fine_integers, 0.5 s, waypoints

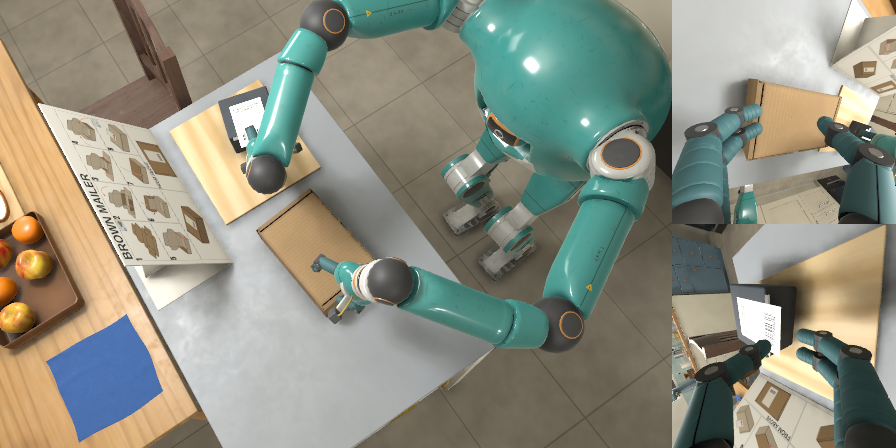R 606 -270 890, -15 -67 -73, 11 72 -68, 27, tips 0 -23 145, 12 22 147, -12 21 146. L 643 95 938, 25 -43 -87, 22 -84 49, 61, tips 0 46 146, 12 -32 147, -12 -32 147. Base. Camera 727 392 2018, -13 -34 -93, -83 55 -8
60615,-26997,89006,-2372,-28195,11044,2732,0,-2295,14532,1152,2160,14652,-1152,2134,14624,64318,9547,93824,26128,3865,2606,6126,0,4621,14558,1152,-3219,14685,-1152,-3209,14668,0,0,0

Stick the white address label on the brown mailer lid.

60744,-28251,88615,-3662,-27921,11402,2719,0,-2331,14453,1151,2123,14609,-1151,2136,14596,64596,9047,94762,26645,2224,3864,2411,0,2463,14564,1151,-1545,14696,-1151,-1651,14678,5,4,-1
